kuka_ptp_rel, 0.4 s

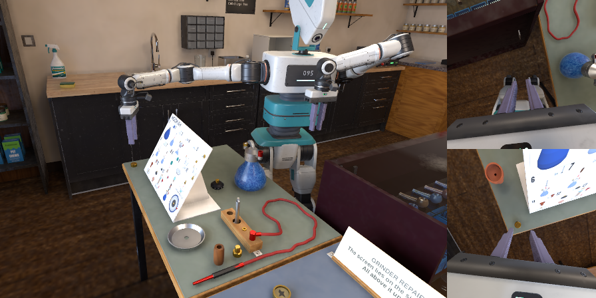R joints 102 115 -99 59 -95 89 -136, 94 -788 148, 0 0 -100, 99 -16 0, 45. L joints 120 12 -102 118 -65 73 -73, 292 -1 252, 0 0 -100, 15 -99 0, 24. Torso joints 380. Base. Camera 1398 -634 687, -89 19 -42, 19 98 3

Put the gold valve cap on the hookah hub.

R: PTP_REL {A1 9.63, A2 -2.22, A3 -19.21, A4 -10.20, A5 4.43, A6 -10.18, A7 -2.65}
L: PTP_REL {A1 -0.21, A2 -0.08, A3 -0.29, A4 0.15, A5 -0.37, A6 -0.31, A7 0.17}
SET_torso({t1 2.7})
